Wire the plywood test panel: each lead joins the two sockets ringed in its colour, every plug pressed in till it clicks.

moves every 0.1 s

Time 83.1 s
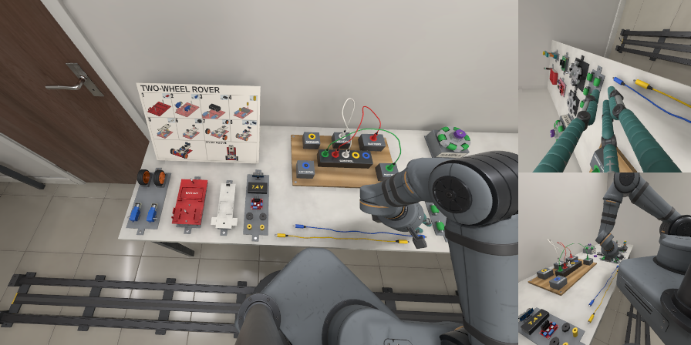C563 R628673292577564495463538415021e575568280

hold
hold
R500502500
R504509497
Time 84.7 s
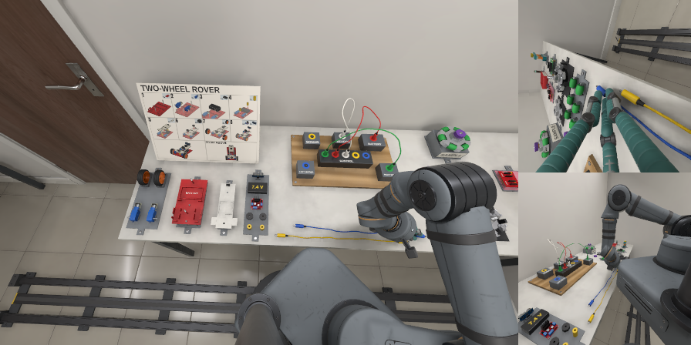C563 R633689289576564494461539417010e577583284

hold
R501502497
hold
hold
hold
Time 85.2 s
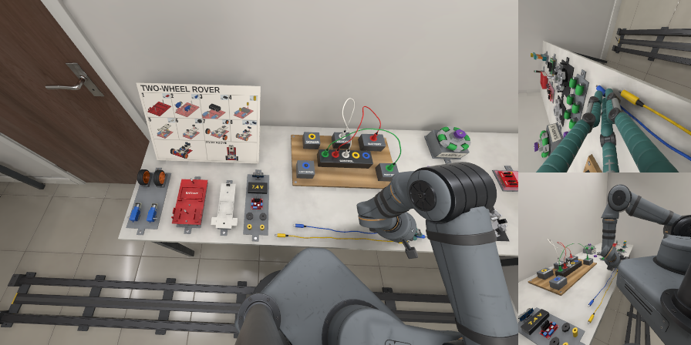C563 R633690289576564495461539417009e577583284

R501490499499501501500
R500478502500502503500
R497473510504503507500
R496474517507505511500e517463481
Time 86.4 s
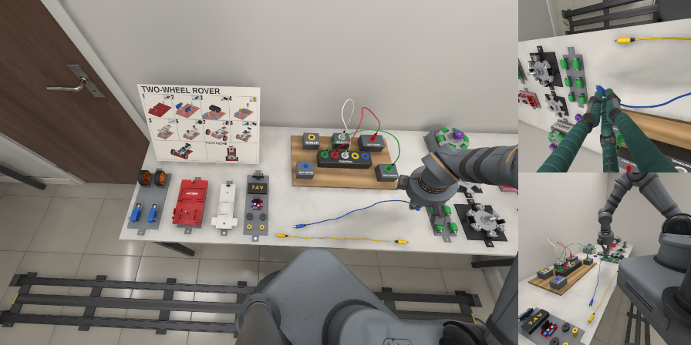C563 R627669310535594503425529440009e596555271

R494491525508508515500
R493492525509507515500
R493493526509507515500e513502498
R493494526509507515500e513505498
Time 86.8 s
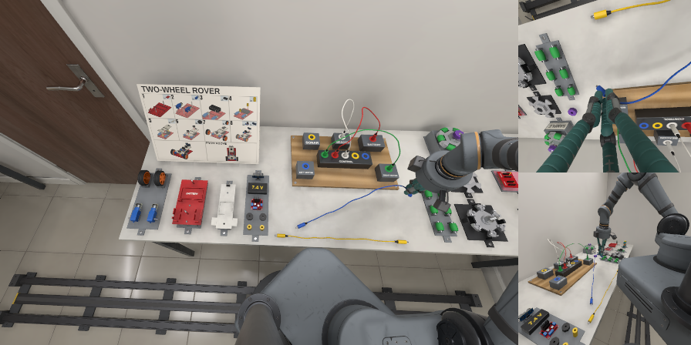C563 R624665321514598513414518453009e602552270

R492495526509507515500e513506498
R492496526509507515500
R492498525509507515500
R491499526509507516500
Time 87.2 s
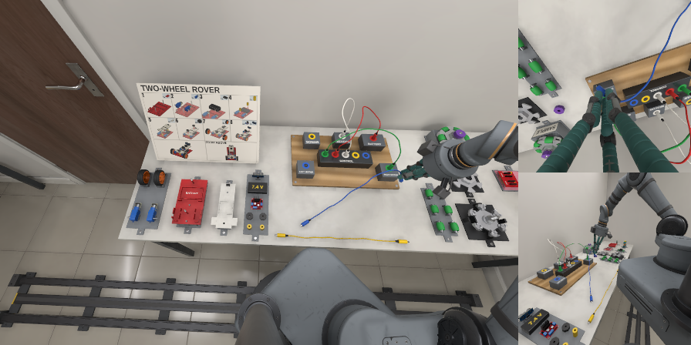C563 R621662333494597525407503464009e608555271

R490499526509507516500
R489499526509508515500
R487500525509508515500
R486501524509507516500
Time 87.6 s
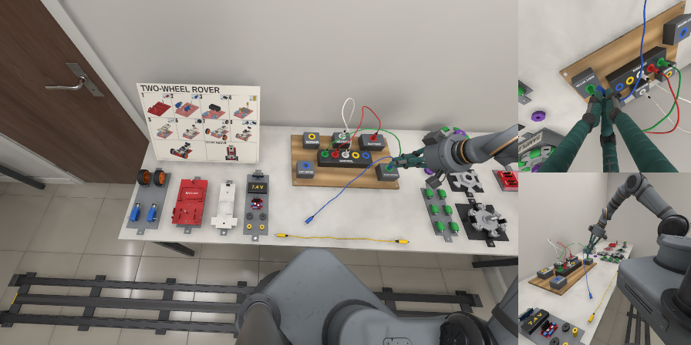C563 R616662345476589539405486474009e613562273

R484502525509507516500
R482502526508507514500
R482503524506505510500
R483503520503503506500
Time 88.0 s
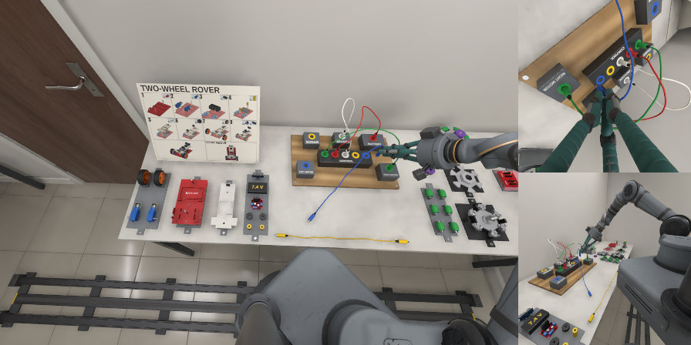C563 R610662356464578551407470480009e616569276

R488502511501501503500
hold
hold
R500500499
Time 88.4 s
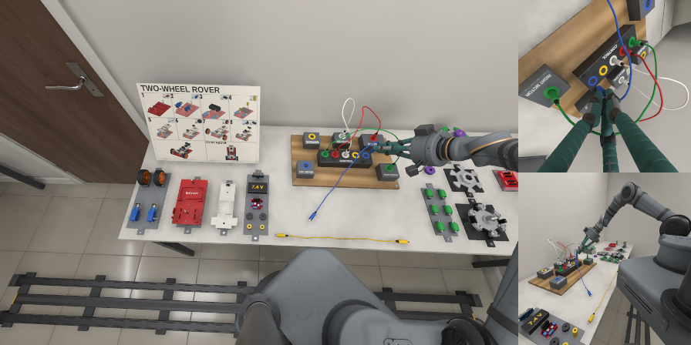C563 R607663359462576552407468481009e615570278

hold
hold
hold
R500501500
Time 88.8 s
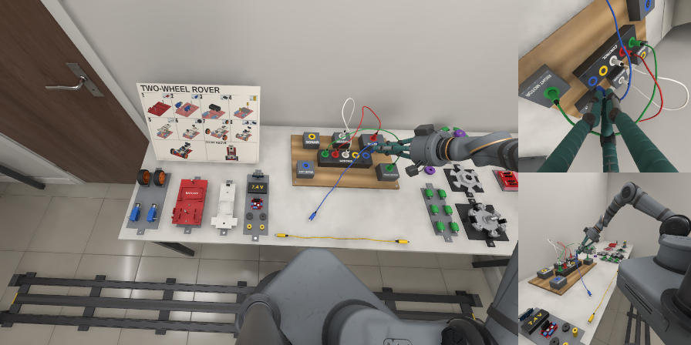C563 R607663359462576552407467481009e615571278

hold
hold
hold
R497506502502500498500
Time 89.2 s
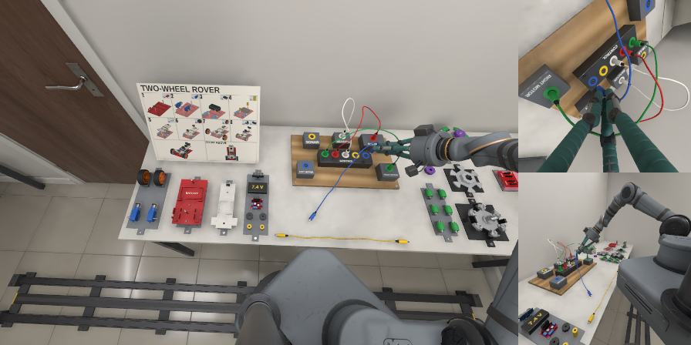C563 R607663359463576553407468481009e615571278

R495513503503500496500
R496514502
R498512501501500498500
R500510501500500499500
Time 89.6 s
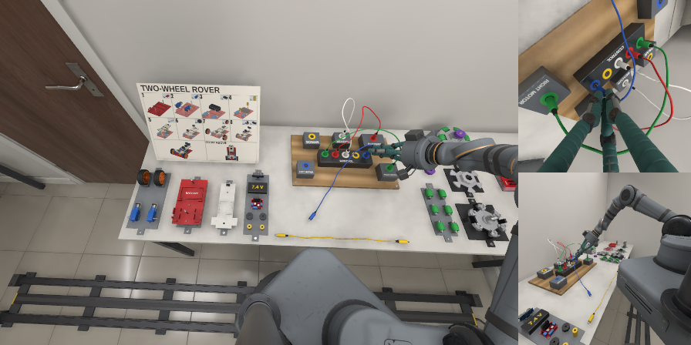C563 R605669360465576554406472480009e613574278

R500507500
R500506500
R500507500
R500508500
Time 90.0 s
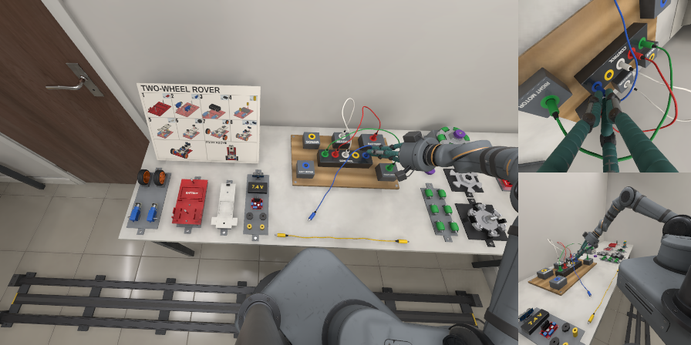C563 R605670361465576555406472480009e614576279

R500510500
R500511500
R500511500
R500510500
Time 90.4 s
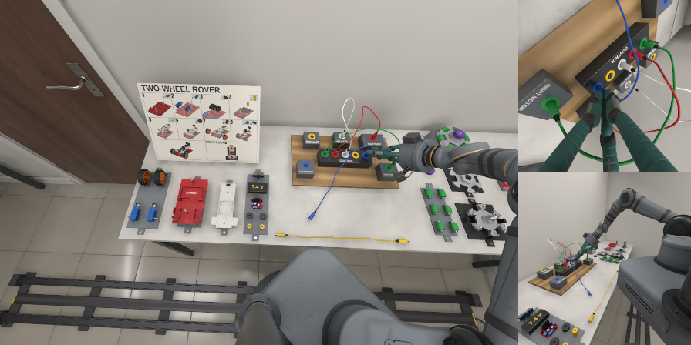C563 R605672361465575556406472479009e614577280

hold
hold
R500504500
R500499500
R500498500
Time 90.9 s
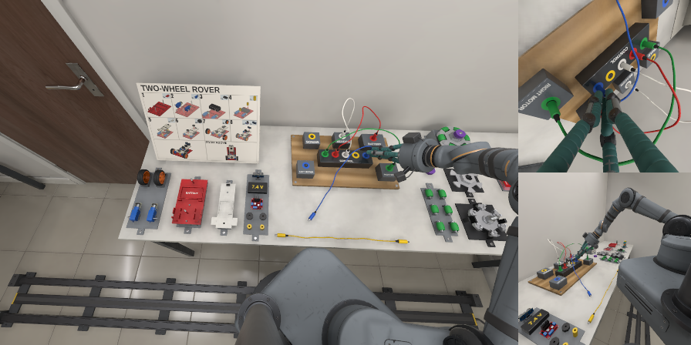C563 R605671360465576554406472480009e614576279

hold
hold
R500498500501500500512
hold
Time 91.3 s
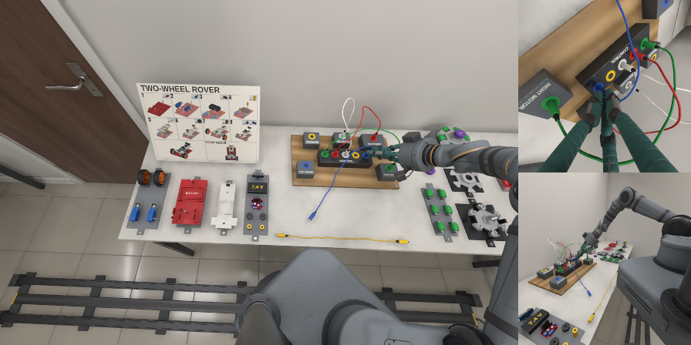C563 R605671360466577554406472480010e613576279

hold
hold
hold
hold
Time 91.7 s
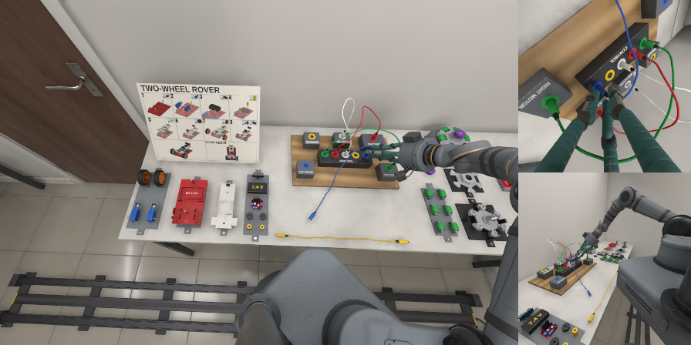C563 R605671360466576555406472480021e613576279

R501495496
R505485491
R503478483498498501500
R495477475495495501500
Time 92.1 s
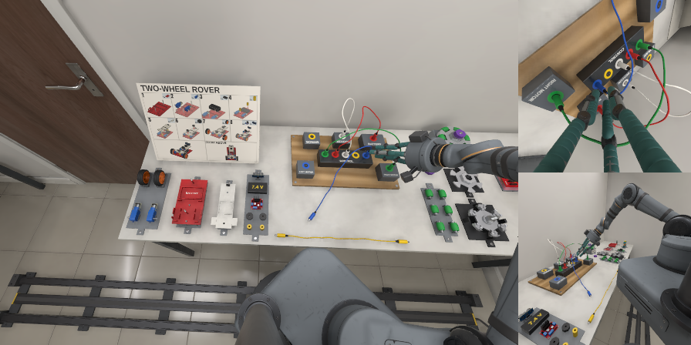C563 R606665356465577554406472479021e614571275

R486482474493491502500
R481489476490488503500
R477496479488486504500
R476500480487485504500
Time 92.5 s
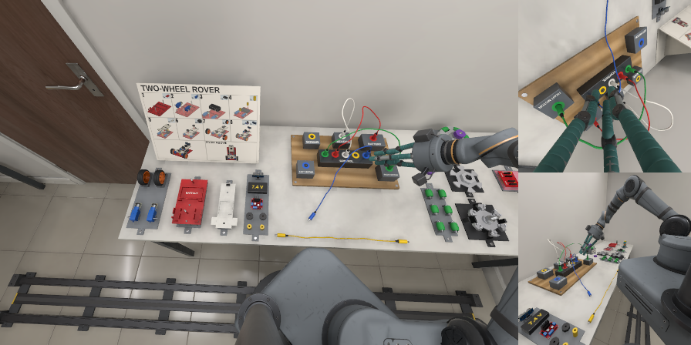C563 R599660346455581537412465468021e613564275

R475502481487485503500
R475503481487485503500
R474505483488485504500
R474507484488485504500
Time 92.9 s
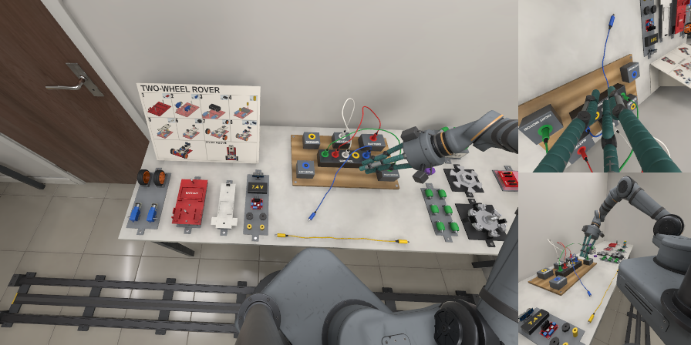C563 R588661337445583510422454457021e610566284

R474508484487485503500
R473508485488485503500
R473509486488485503500
R474510487488485503500
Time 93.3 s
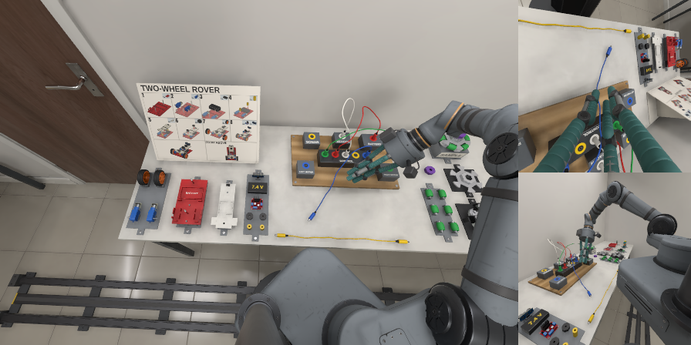C563 R577664331442580482435442451021e605573297

R474511488488486504500
R474512488488486504500
R474513488488486503500
R473513489489486503500
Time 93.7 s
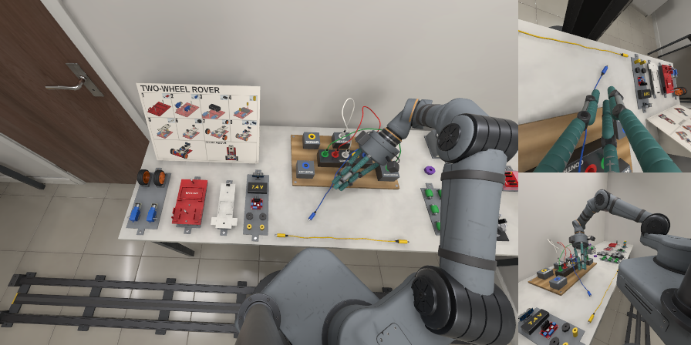C563 R565670325445571456449430450021e596583310

R474513490491488503500
R476513490494492501500
R483509492497496500500
hold
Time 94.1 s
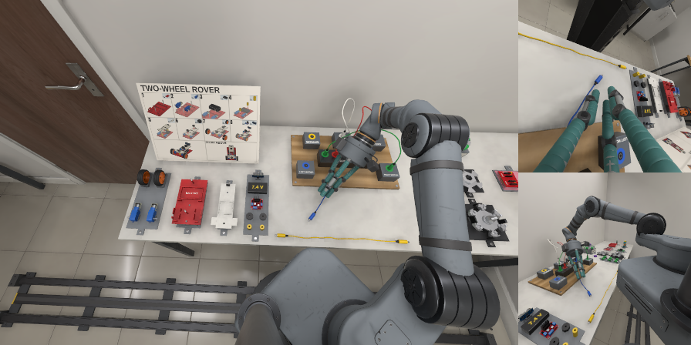C563 R555675321450565442458424451021e587590317

hold
hold
R500500500
R498503495
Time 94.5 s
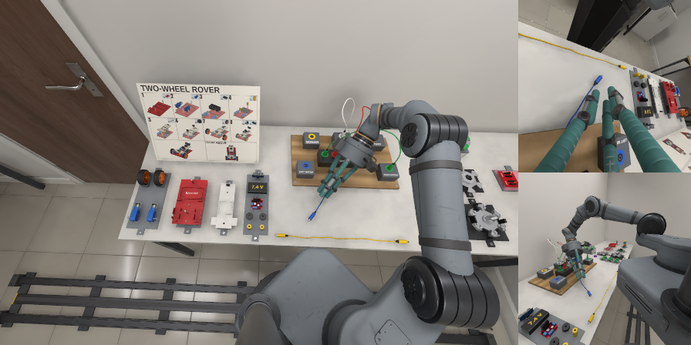C563 R555675321450565442458424451021e587590317

R495509486
R492515478
R490521474500501501500
R492522478e500509492
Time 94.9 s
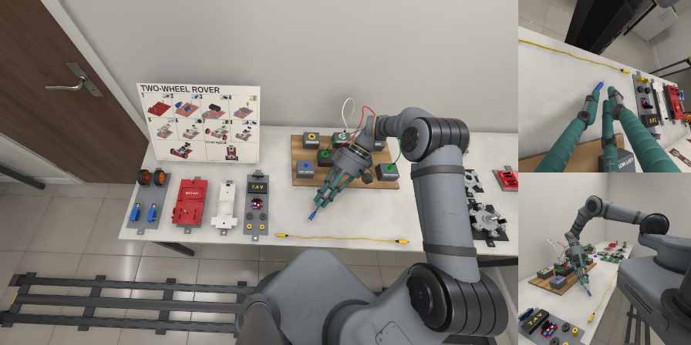C563 R552681312450564442458423451021e587591315

R496519487500500500500e499510496
R498515496e499511499
R499513499e499510503
R500509500e500506501
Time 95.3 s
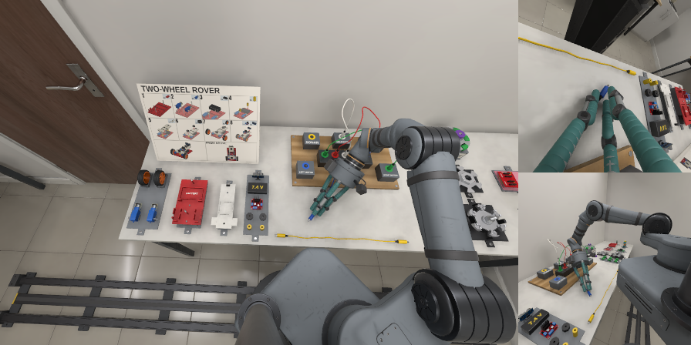C563 R550689309450564442458423452021e586596314

R500505500
R500504501501500500480
R500505501
hold
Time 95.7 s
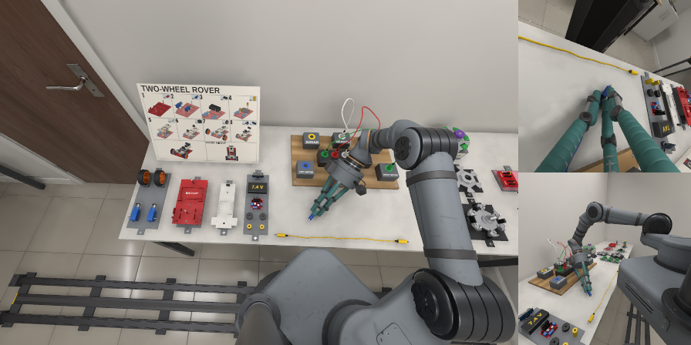C563 R551690309449564442458423452013e587597315

hold
hold
hold
hold
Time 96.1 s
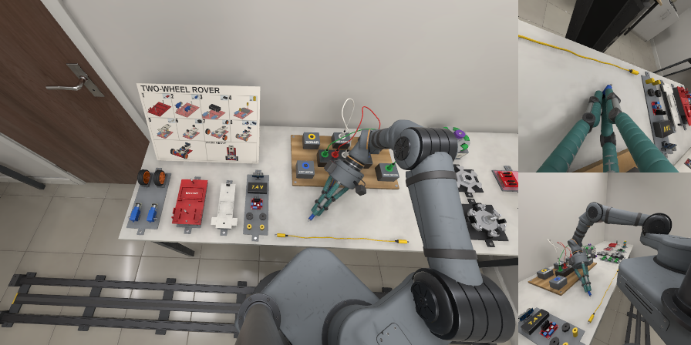C563 R551690309450564442458423452009e586597315

hold
hold
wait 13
R499492501502500499500
R498481501503500497500
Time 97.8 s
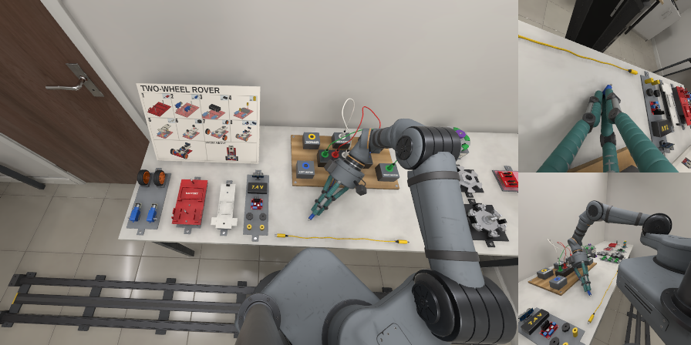C563 R551688309450566443457425450009e586595313

R498476502506500494500
R497478504510500491500
R496481507512500489500
R495484508512500488500
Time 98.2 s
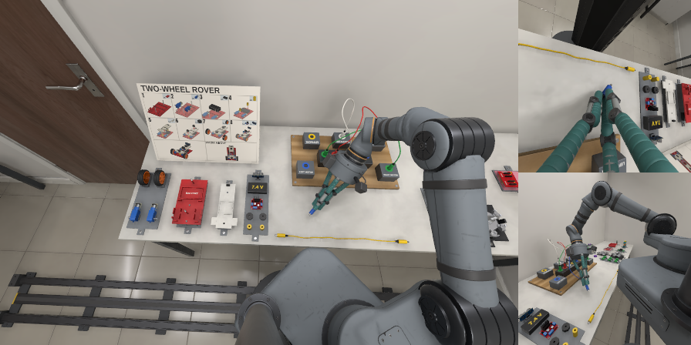C563 R549678311461580455447440440009e582579305

R494486510513500488500
R494487511513500488500
R494488512513500488500
R493489513513500488500
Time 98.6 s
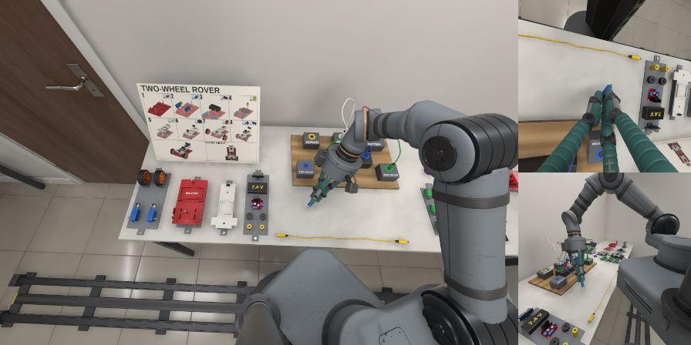C563 R546673316477593473438464430009e574566294

R493490514513500488500
R493491515513500488500
R493492515513500488500
R492493515513500488500
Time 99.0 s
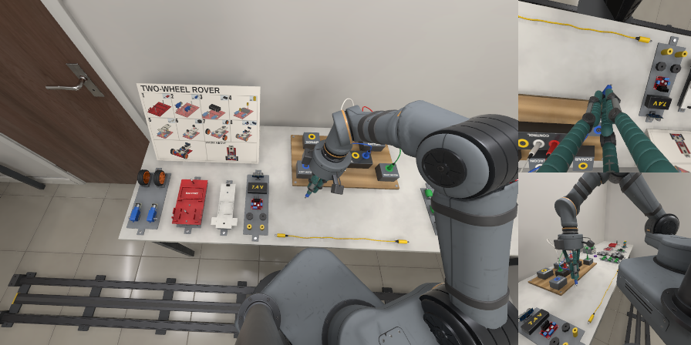C563 R543669323494600493434491426009e566559287

R492493515513500488500
R492493516513501488500
R493493517514501488500
R494494517514500488500
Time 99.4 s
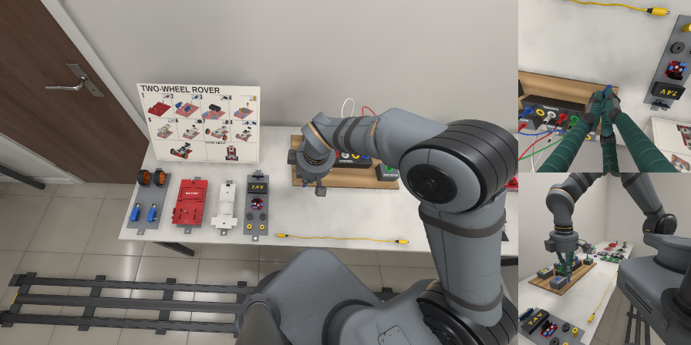C563 R540666330512598513434518427009e558557282

R495494517513500488500
R495495517513500488500
R496496518514500488500
R498496518514501488500
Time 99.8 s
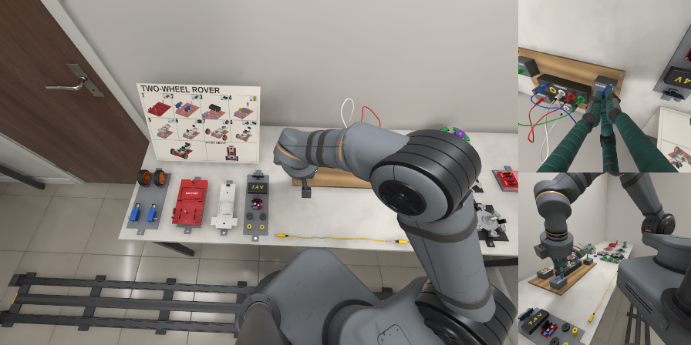C563 R537663338529590532440543433009e549560280

R501497519514501487500e479517499
R504499520513500488500e482520500
R508502519510500491500
R511504516507500494500
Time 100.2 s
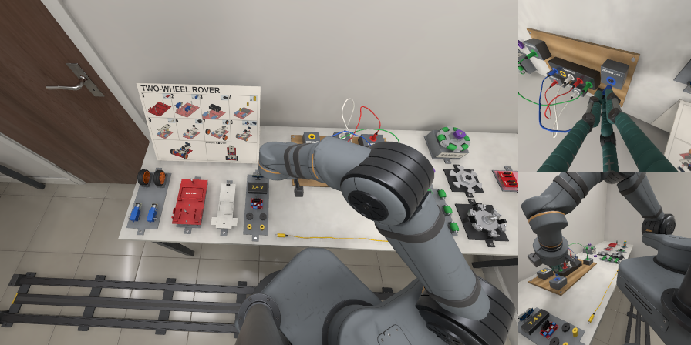C563 R539663346542578546447562442009e542567281

R509503509
hold
hold
hold
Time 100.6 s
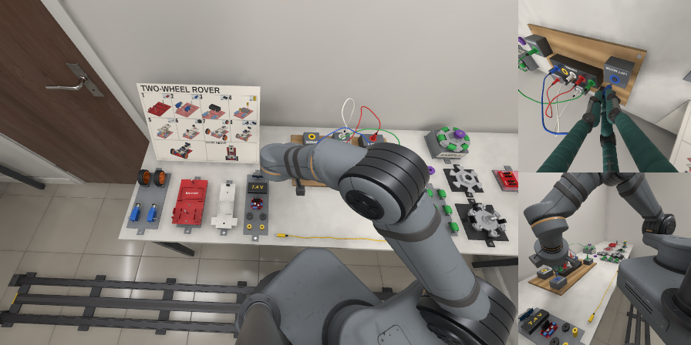C563 R541664347543577548448564444009e541568282

hold
hold
R501500500
hold
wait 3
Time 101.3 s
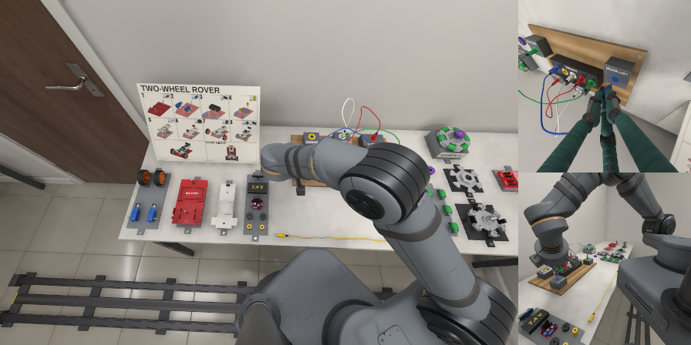C563 R541664347543577547448564443009e542568282

R501506503499500499500
R501512506499500498500
R500513506
R499512502
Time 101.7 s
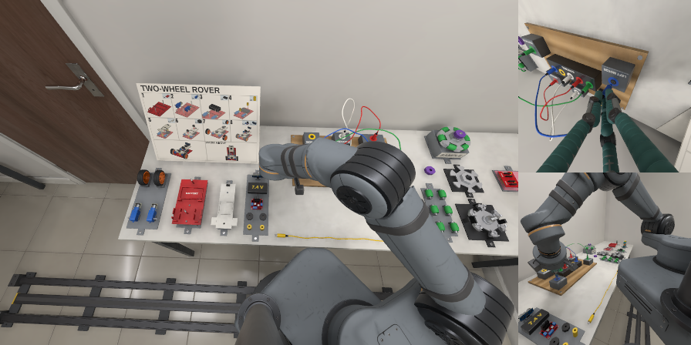C563 R541668349545576546449565443009e540572284

R500509499500500500500
R500506500
R500506500
R500507500
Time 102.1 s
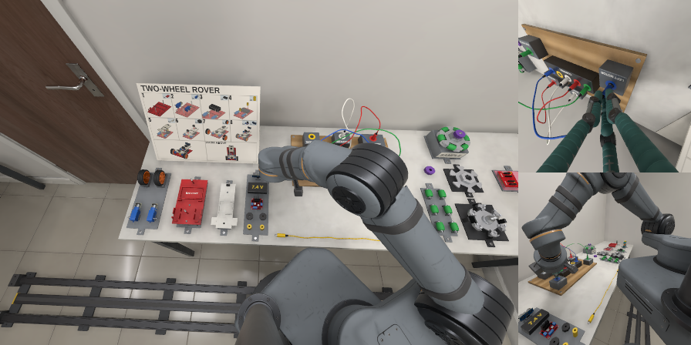C563 R541671349545576547449565443009e539574285

R500507500
R500508500
R500509501
R500509500
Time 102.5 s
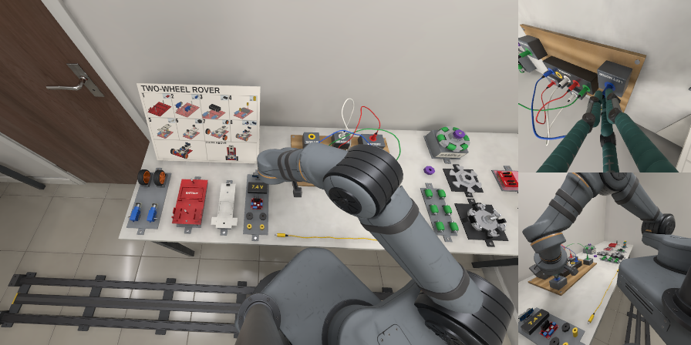C563 R541672350546575547450566444009e538575286

R501510500
hold
R501510501
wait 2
R501504501
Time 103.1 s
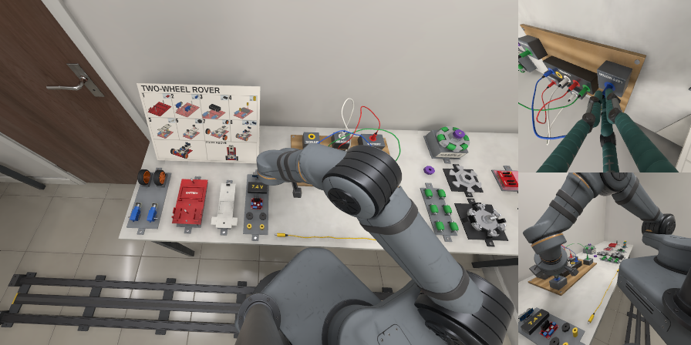C563 R541672350546575548450566444009e538576286

R501499501
R501498501
hold
hold
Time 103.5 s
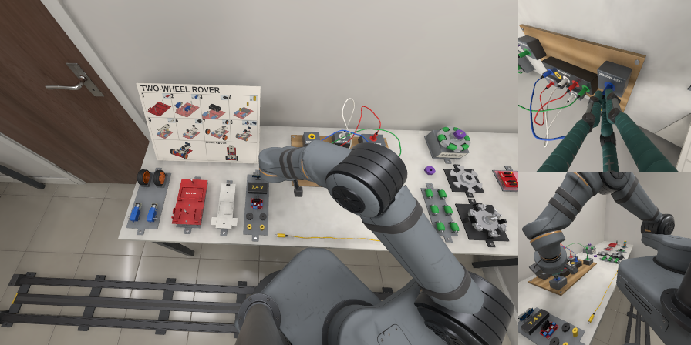C563 R541672349545577546449564443009e539574285

hold
hold
hold
R500500500500500500500
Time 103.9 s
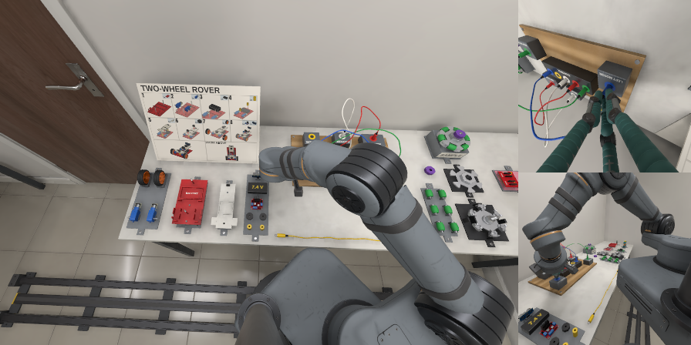C563 R541672349545577546449564442009e539574285

hold
hold
hold
R500500500500500500512
R500500499
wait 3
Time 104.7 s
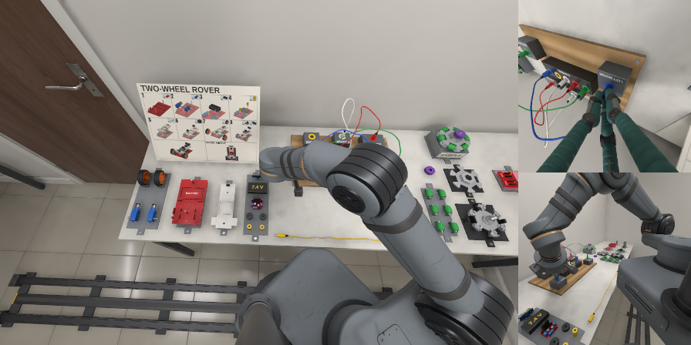C563 R541672349544577546449564442010e539574285

hold
hold
hold
hold
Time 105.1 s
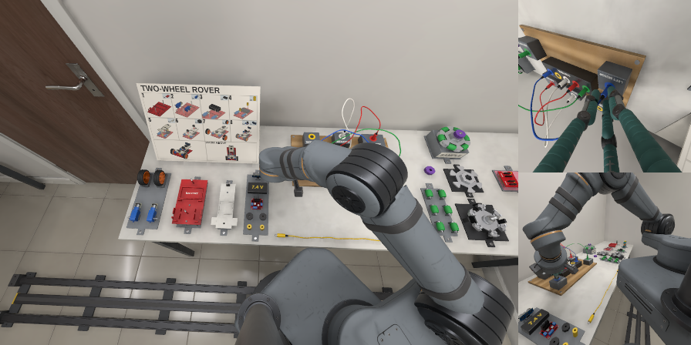C563 R541672349545577546449564442021e539574285

R497493497
R493482493
R496473484499500499500
R506468474498500497500
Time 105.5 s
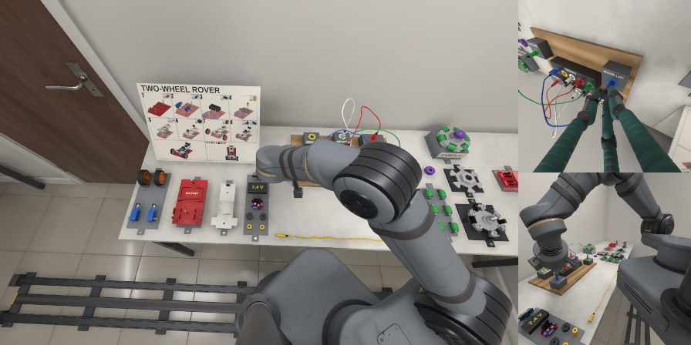C563 R540663344545577546450564442021e540569282

R521473469495501496500
R536484468491502494500
R545493471489502492500
R548498473489503492500
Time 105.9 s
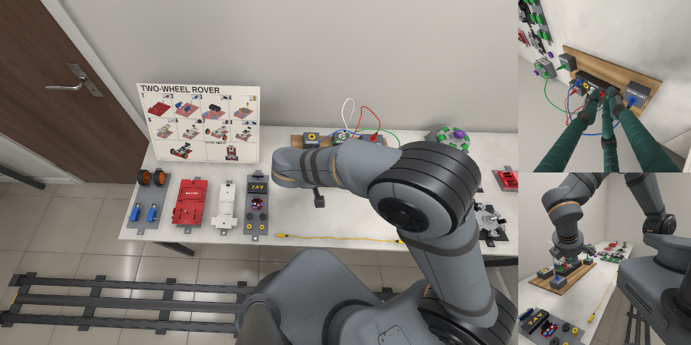C563 R556657331553577535454561435021e547559275

R549501473489503492500
R549502473488503492500
R549504474488503492500
R548507474489502493500
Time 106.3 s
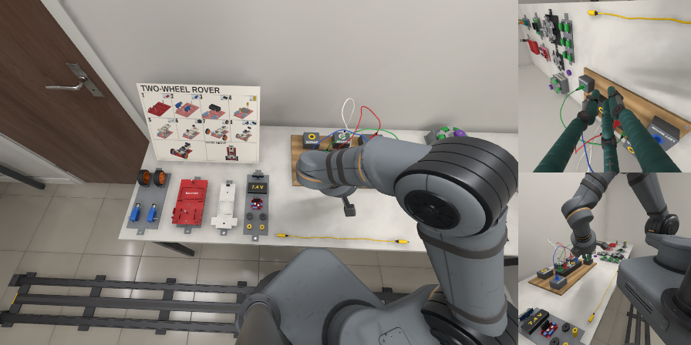C563 R577658319562576520458554426021e554556275

R546509472489502493500e513506502
R543511470489502492500
R540514468490502492500
R538517466490502493500
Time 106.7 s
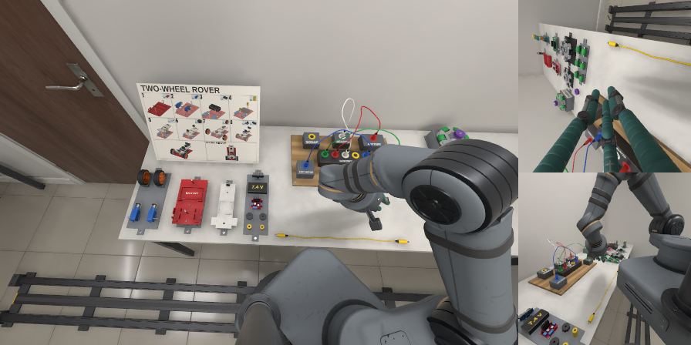C563 R596664306571570507462546420021e559559277

R535519465490502493500
R532520465491502494500
R526518469493501496500
R519514476496501498500
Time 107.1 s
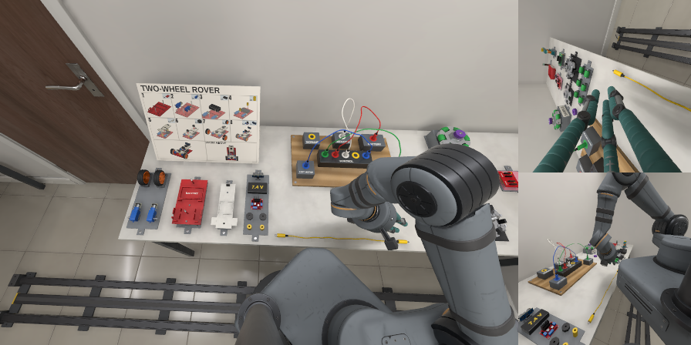C563 R609672291576564497464539415021e560567280

R511509485
hold
R500500499
hold
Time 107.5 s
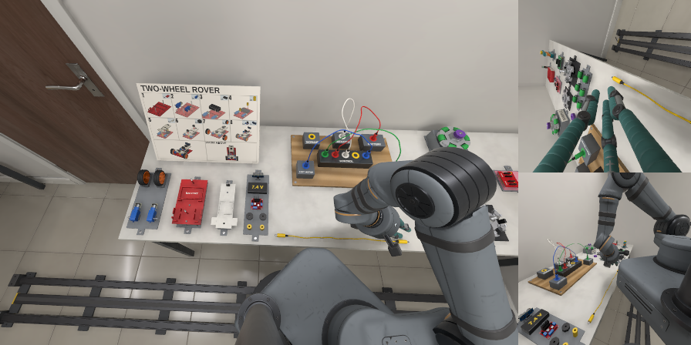C563 R611674289576564496463538415021e561568280

hold
hold
R505508496
R510516491
R512523487500499499500
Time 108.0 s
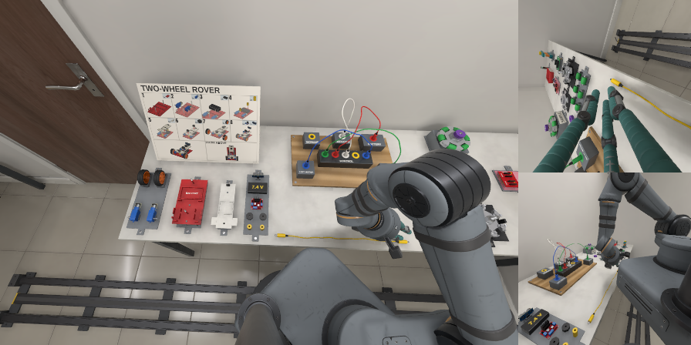C563 R613677287576564496463538415021e561571281

R511526488
R507522492
R503516497
R501513500
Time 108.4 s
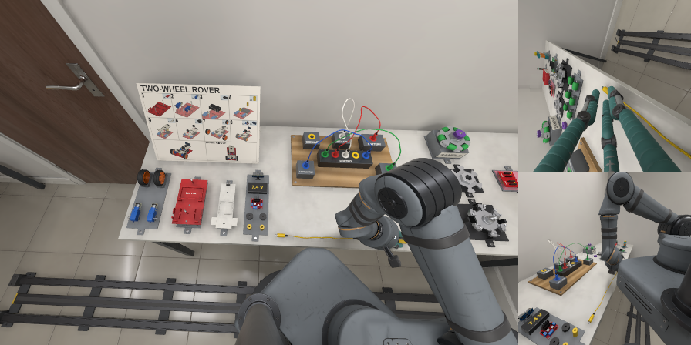C563 R617687283577563497465539415021e561581283

R500510500
R500506499
R500503500500500501479e502502498
R500503500e503503497
